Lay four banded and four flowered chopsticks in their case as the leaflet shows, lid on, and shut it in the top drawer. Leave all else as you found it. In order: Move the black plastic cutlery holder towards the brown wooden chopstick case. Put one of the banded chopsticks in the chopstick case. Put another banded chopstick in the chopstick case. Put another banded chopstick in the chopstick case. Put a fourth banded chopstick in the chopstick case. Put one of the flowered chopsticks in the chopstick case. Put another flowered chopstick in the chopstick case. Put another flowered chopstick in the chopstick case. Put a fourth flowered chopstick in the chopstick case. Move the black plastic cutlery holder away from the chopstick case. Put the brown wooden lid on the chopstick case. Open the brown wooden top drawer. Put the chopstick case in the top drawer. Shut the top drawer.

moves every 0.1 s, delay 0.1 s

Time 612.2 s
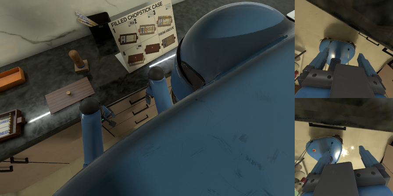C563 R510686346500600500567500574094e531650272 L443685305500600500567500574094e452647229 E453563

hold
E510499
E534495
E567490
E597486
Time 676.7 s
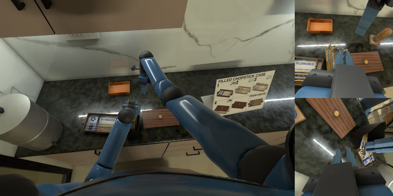C557 R494681379494595470463470412020e526612323 L481685359509570571599500488010e447652244 E494557

L501508501500500500490
L500504500
hold
hold
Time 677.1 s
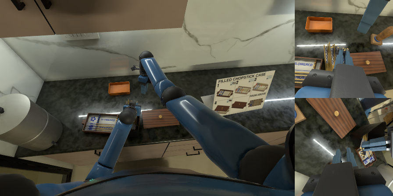C557 R494681379494595470463470412020e526612323 L481689360508570571599500489006e447652244 E494557

L500498501
L501489507
L502477514
L502469518494500501500
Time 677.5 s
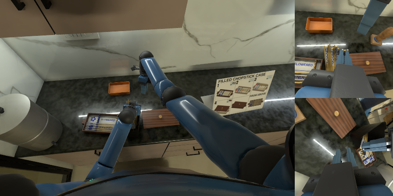C557 R494681379494595470463470412020e526612323 L481687361508570571599500489005e448652245 E494557

L502465519487500502500
L502467516479500503500
L499468513473499503500
L491466511475496501500
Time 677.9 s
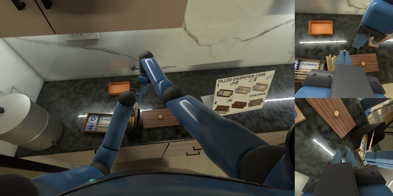C557 R494681379494595470463470412020e526612323 L482673369506582557599500489005e454649263 E494557

L481462510483491499500
L470456510496485496500
L461452510508481493500
L454453509511478492500
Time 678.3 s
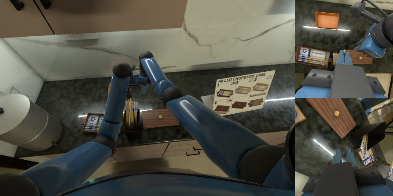C557 R494681379494595470463470412020e526612323 L473656373503593537600496503005e456641284 E494557

L449459507509475493500
L444472506506472493500
L441488503503471492500
L442509498498471492500
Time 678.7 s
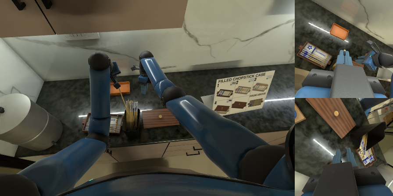C557 R494681379494595470463470412020e526612324 L451638377497587549591482538005e449639288 E494557

L445528492493473492500
L452541487488477492500
L459548484484480491500
L465553484483482491500
